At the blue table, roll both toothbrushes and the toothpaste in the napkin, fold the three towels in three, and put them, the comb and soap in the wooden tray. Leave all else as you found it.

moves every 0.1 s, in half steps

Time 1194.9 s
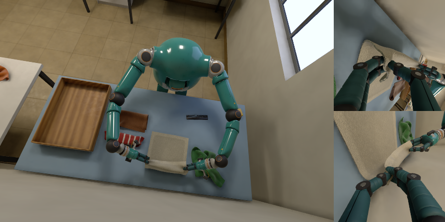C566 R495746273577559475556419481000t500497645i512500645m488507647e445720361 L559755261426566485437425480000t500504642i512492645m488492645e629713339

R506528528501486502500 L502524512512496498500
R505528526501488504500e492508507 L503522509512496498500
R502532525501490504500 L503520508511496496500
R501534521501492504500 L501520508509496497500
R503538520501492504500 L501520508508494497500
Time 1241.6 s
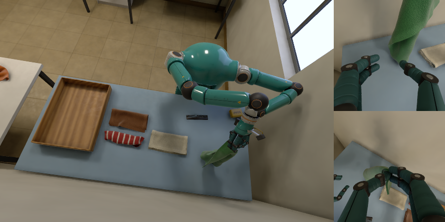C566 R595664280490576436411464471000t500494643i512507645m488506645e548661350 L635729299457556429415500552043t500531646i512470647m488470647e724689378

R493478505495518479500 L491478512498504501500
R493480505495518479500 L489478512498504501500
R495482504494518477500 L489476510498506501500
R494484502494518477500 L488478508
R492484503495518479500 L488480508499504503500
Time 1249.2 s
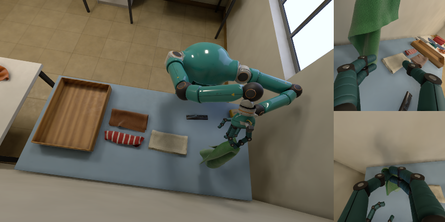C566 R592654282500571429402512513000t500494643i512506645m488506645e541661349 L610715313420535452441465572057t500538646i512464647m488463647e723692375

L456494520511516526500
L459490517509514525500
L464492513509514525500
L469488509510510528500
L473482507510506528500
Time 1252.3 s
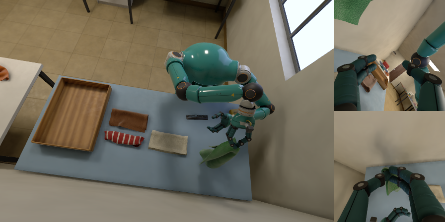C566 R592655282500571429402512513000t500494643i512506645m488506645e541661349 L588699320407473474504423564057t500538646i512464647m488463647e708733363

L500500500
hold
Le503490497
Le503488497
Le505486496
Le505486496
Le505484496
Le507482495
Le507482495
Le507482495
Le507482495
Le507482495
Le507482495
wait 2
L502502493512492504500
L505504485522486509500
L506504481525484510500
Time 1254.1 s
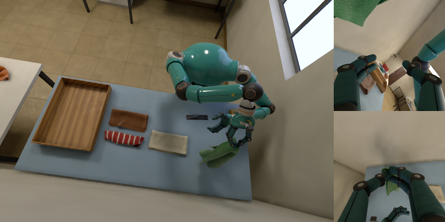C566 R592655282500571429402512513000t500494643i512506645m488506645e541661349 L588700318410472467504418557057t500538646i512464647m488463647e709732363

L507504476527482510500
L508504474527482510500
L510504475527482510500
L510504473525482510500
L508504474525484510500
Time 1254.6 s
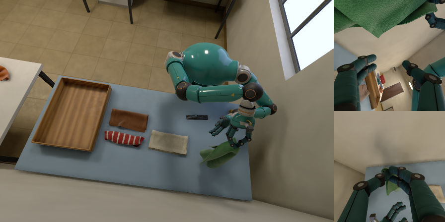C566 R592655282500571429402512513000t500494643i512506645m488506645e541661349 L591701311420474446505407537057t500538646i512464647m488463647e709729361

L508502476527484510500
L507502478527482510500
L505502483525482510500
L504502488524484508500
L502500493515490505500
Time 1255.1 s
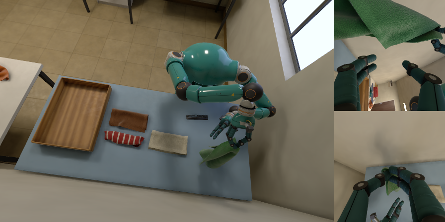C566 R592655282500571429402512513000t500494643i512506645m488506645e541661349 L593701305433482428511402514057t500538646i512464647m488463647e705728356

hold
hold
hold
L500500500e503486497
Le509460490
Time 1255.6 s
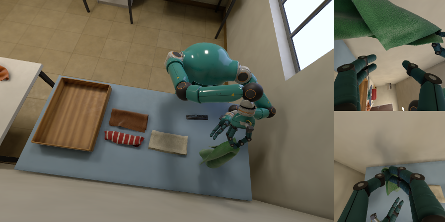C566 R592655282500571429402512513000t500494643i512506645m488506645e541661349 L593701304434483427512402513057t500538646i512464647m488463647e704727355

Le512440487
L502500499e510434486
L502500499502500499500e508436487
Le504438488
L500500500e500438489
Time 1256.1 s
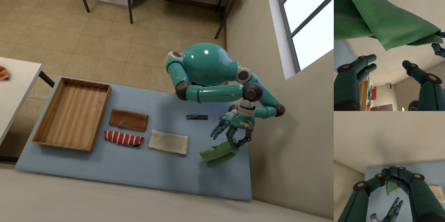C566 R592655282500571429402512513000t500494643i512506645m488506645e541661349 L594701304434483427512401512057t500538646i512464647m488463647e707711352

Le497440491
Le492442490
Le490444491
Le491450493
L502500499e487448494
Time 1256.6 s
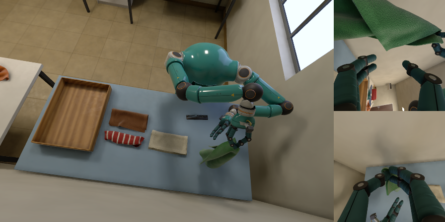C566 R592655282500571429402512513000t500494643i512506645m488506645e541661349 L593702304434483427512401513057t500538646i512464647m488463647e705695349

Le487448494
Le485452495
L500498500500498500500e480454492
Le480450492
Le481454494
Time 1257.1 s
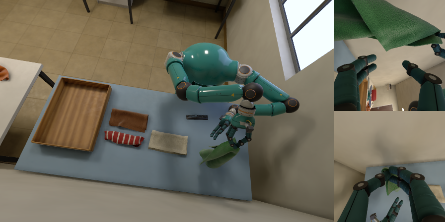C566 R592655282500571429402512513000t500494643i512506645m488506645e541662349 L594701305434482427512402513057t500538646i512464647m488463647e701682347

L499500498
hold
hold
hold
hold
L500500500
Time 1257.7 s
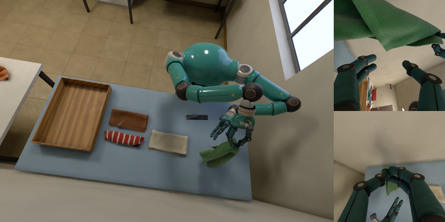C566 R592655282500571429402512513000t500494643i512506645m488506645e541661349 L593702304434483427512402513057t500538646i512464647m488463647e699679347

L498504494493494505500
L493508487484486510500e460528463
L490512484481484513500e449536457
L490514482481484513500
L489514481481482511500
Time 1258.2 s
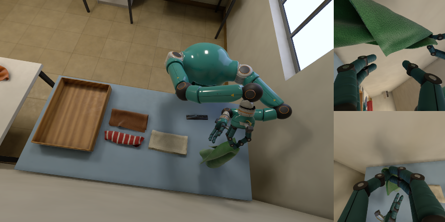C566 R592655282500571429402512513000t500494643i512506645m488506645e541662349 L592704300446466423518406529057t500538646i512464647m488463647e690687339

L489512481481484513500
L490514482483484512500
L490512482483484512500
L490510484481484513500
L494510489483484512500
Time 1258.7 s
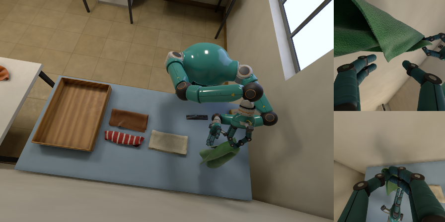C566 R592655282500571429402512513000t500494643i512506645m488506645e541661349 L590707296463447424522415548057t500538646i512464647m488463647e677700332

L496506495490490508500
hold
hold
hold
hold
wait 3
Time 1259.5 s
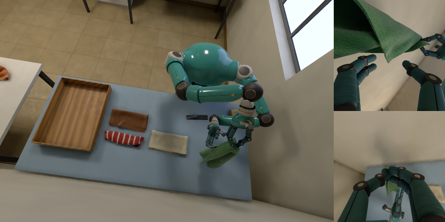C566 R592655282500571429402512513000t500494643i512506645m488506645e541661349 L589707296466444424523417551057t500538646i512464647m488463647e674703331

L497498491
L491496480
L489494476
L489492476t500499500i500501500m500501500e490488497
L491484480
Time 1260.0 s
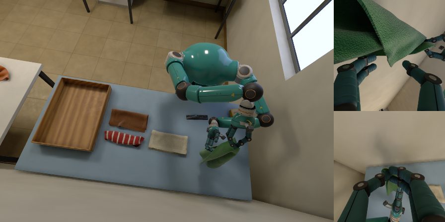C566 R592655282500571429402512513000t500494643i512506645m488506645e541661349 L587705290466444424523417551057t500538646i512464647m488464647e672702330

L495478485
L499478492t500495499i500504499m500504499
L499476498t500498500i500502500m500502500
L500478500t500494499i500505499m500505499
L500484500t500501500i500500501m500500501
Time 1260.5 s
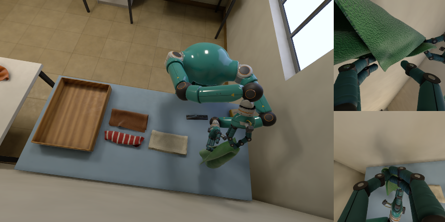C566 R592655282500571429402512513000t500494643i512506645m488506645e541661349 L587699288466444424523417551048t500533645i512468646m488467646e673698330

L500492500t500501500i500499500
hold
Li500499500
hold
Lt500496500i500504500m500504499
L504502499t500495500m500505499
L508502497t500498500i500503500m500504500
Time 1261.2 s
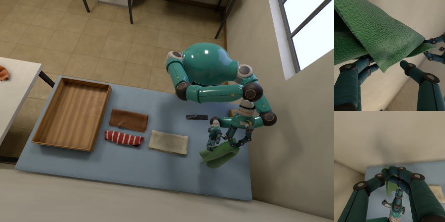C566 R592655282500571429402512513000t500494643i512506645m488506645e541661349 L587699288466444424523417551045t500531645i512469647m488469646e674697330

L510504499t500494499i500505499m500505499
L508504499t500500501i500501500m500500501
Lm500499500
L502500499t500502500
Lt500498500i500502500m500502500
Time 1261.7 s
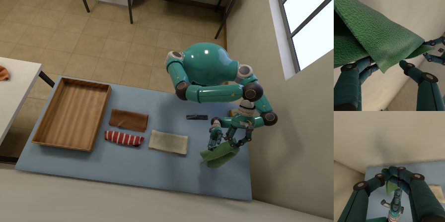C566 R592655282500571429402512513000t500494643i512506645m488506645e541661349 L589700288466444424523417551043t500531646i512471646m488470647e675697331

Lt500494498i500503499m500504499
Lt500498500i500502500m500503500
Lt500494498i500505499m500505499
Lt500498501i500502501m500502501
Lt500497500i500502500m500502500
Lt500491498i500507499m500508499
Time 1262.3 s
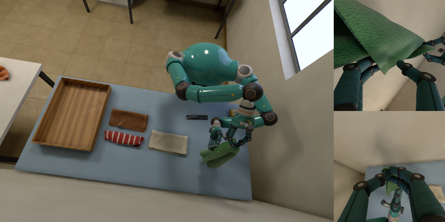C566 R592655282500571429402512513000t500494643i512506645m488506645e541661349 L589700288466444424523417551033t500525645i512475646m488475647e675697331

Lt500498500i500502500m500503500
Lt500493498i500506498m500507498
Lt500502501i500499500m500500501
Lt500496499i500504499m500504499
Lt500501502i500500502m500501501
Li500502502
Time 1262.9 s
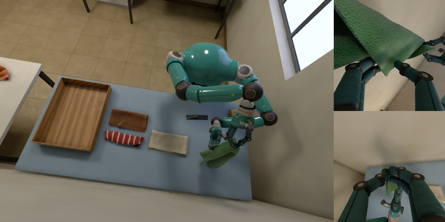C566 R592655282500571429402512513000t500494643i512506645m488506645e541661349 L589700288466444424523417551020t500518644i512480645m488482646e675697331

Lt500500501i500500501
Lt500491497i500506498m500507498
Lt500499500i500502500m500501500
Lt500493498i500507499m500505499
Lt500502502i500501501m500500501
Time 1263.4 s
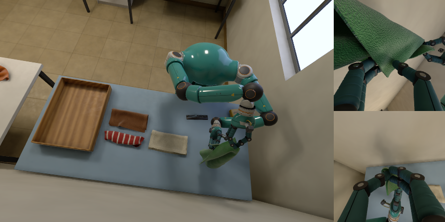C566 R592655282500571429402512513000t500494643i512506645m488506645e541661349 L589700288466444424523417551011t500514644i512485646m488486646e675697331

Lt500496499i500503499m500503499
Lt500490496i500508497m500509497
Lt500499501i500502501m500502501
Lt500498500i500503500m500502500
Lt500492497i500507498m500506498
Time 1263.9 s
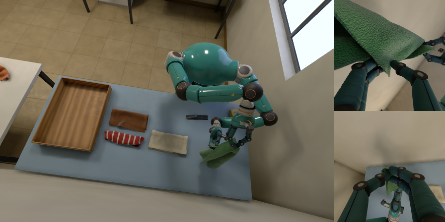C566 R592655282500571429402512513000t500494643i512506645m488506645e541661349 L589700288466444424523417551004t500510644i512489646m488489646e675697331

Lt500485493i500512495m500512495
Li500511496
Lt500486493i500512495m500511495
hold
Lt500485493m500511496
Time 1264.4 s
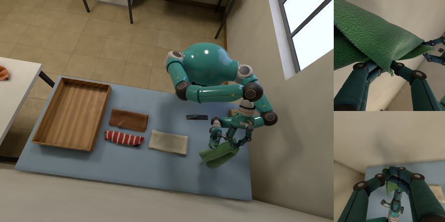C566 R592655282500571429402512513000t500494643i512506645m488506645e541661349 L589700288466444424523417551000t500507643i512493645m488493644e675697331

Lt500485492i500512495m500511495
hold
Lt500485492m500512495
hold
hold
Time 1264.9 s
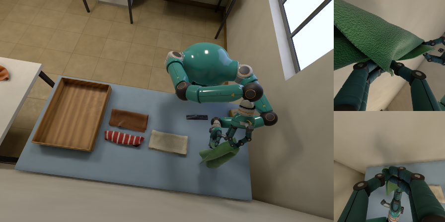C566 R592655282500571429402512513000t500494643i512506645m488506645e541661349 L589700288466444424523417551000t500507643i512493645m488493645e675697331

hold
hold
hold
hold
hold
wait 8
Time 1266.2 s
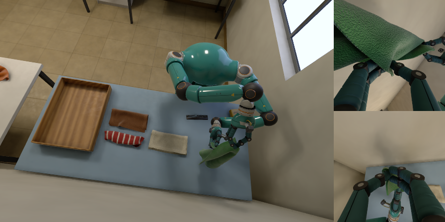C566 R592655282500571429402512513000t500494643i512506645m488506645e541661349 L589700288466444424523417551000t500507643i512493645m488493645e675697331

R501500502499494503500 L503498503506510500500
R499500504500488506500 L509496507513520500500e534472513
R500500506501484510500 L512494509517524500500
R500500506500484511500 L510494509517524500500t500484492
R498500507501486510500 L512494509517524500500i500512495
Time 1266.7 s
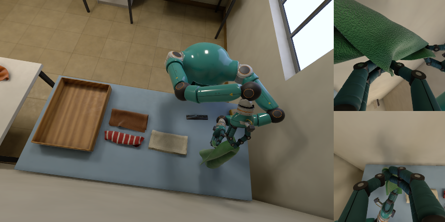C566 R592655283503571429400505502000t500494643i512506645m488506645e539662348 L590699290454453425531412537000t500506643i512493645m488493645e684691335

R498500507501486510500 L514492510516524498500
R499498509500482511500 L519490510516524497500i500513494
R497500510500480513500 L520492510518526496500t500484491m500513494
R496502512501478515500 L523492511520526495500
R498502513501478515500 L523490511521526493500
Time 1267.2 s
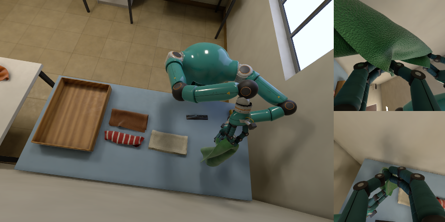C566 R591655286506572430401494484000t500494643i512506645m488506645e536662348 L595697293436467431534407513000t500506643i512493645m488493645e699683345

R498500513501478515500 L525488510520524491500
R498500513501476515500e480488505 L525488510519520489500
R498502513501478515500e475486507 L525490510519520487500e541470556
R496502514503478514500e480494505 L525488510519520487500
R496502514503478514500e486494503 L526484508518516485500
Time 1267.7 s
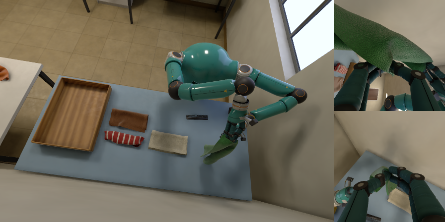C566 R591655290511573433409480464000t500494643i512506645m488506645e531660349 L602694296420486441525404489000t500506643i512493645m488493645e711675361

R498508511501478515500e479492505 L526488508520512484500
R498504513501478515500e479490507 L526482508520512484500
R496502514500480513500e483490506 L524484508520512484500
R500502511501484508500e490496501 L518490502515508488500e519520517
R499504504502490506500 L508498499510504492500
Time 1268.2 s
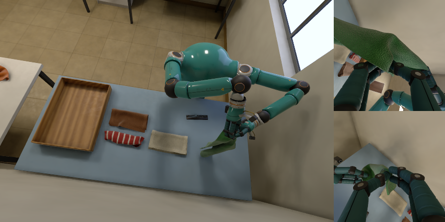C566 R590656293515575435420470447000t500494643i512506645m488506645e526659350 L608691298414507449510405470000t500506643i512493645m488493645e718675371

R499502503501492504500 L508496499509502495500
R499500504499494504500 L510492503507502495500
R500500506499494504500e496496499 L510494503507502495500e511536502
R499502504499494504500 L509494501508504497500e508536499
R499506503502494506500e499508496 L510492503509506495500e505522502
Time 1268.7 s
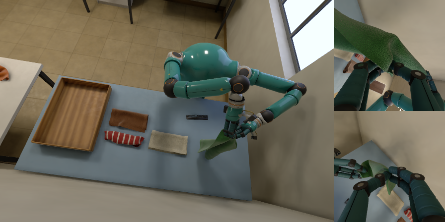C566 R590658294515576437425467442000t500494643i512506645m488506645e525659350 L611691298415515450506408462000t500506643i512493645m488493645e720682372

R500494511500486506500 L514476504512504492500e505496509
R498514511502480512500 L521486505521504488500
R497506516499478515500e485494505 L527474503525504487500
R497508516501478515500e482488509 L527476503528504488500
R499508515501478515500e486490507 L527476503528502488500
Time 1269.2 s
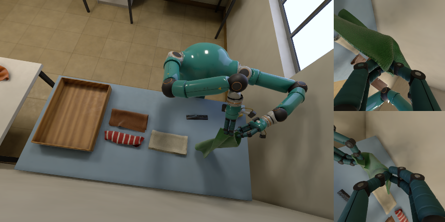C566 R590659298518578440441460430000t500494643i512506645m488506645e523658351 L617685299415532458495417445000t500506643i512493645m488493645e720679374

R498508513501478515500 L526478501530500487500
R498508511502480512500 L523478500527500493500
R500508511501484510500 L521482499524500496500
R500508511501486508500 L519482500524500496500
R499508509501486508500 L517482500524500496500
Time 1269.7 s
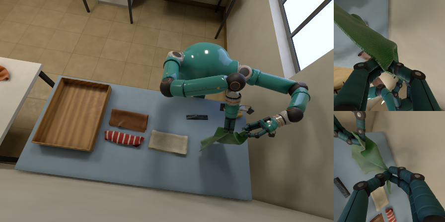C566 R590661301519580443459454421000t500494643i512506645m488506645e521658351 L623680300418547469491434426000t500506643i512493645m488493645e718678371

R500506506501484510500 L516484498522500496500
R500506506501484510500 L516484498522500496500
R501508508499486509500e492498503 L516482498525502498500
R500508506499486509500e489494506 L516482498525504500500
R498506507501486510500e490492508 L516480497526504501500
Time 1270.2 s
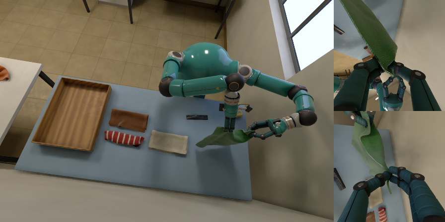C566 R590663303520582446475451417000t500494643i512506645m488506645e519658351 L628675300418554482489453412000t500506643i512493645m488493645e715678365

R500506506501486510500 L516480497528502501500
R502506506501484508500e497494503 L514482497528502501500
R501506504501486508500 L512488498524502502500
R499502503500492506500 L506492498515502501500
hold
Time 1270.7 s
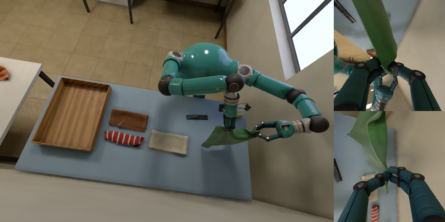C566 R590665304519584449489450414000t500494643i512506645m488506645e519657352 L631671300417555496487474404000t500506643i512493645m488493645e710677359

hold
hold
hold
hold
hold
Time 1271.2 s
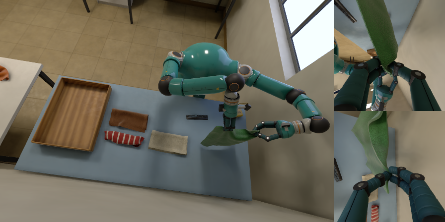C566 R590665304519584449489450414000t500494643i512506645m488506645e519657352 L631671300417555496487474404000t500506643i512493645m488493645e710677358

hold
hold
hold
hold
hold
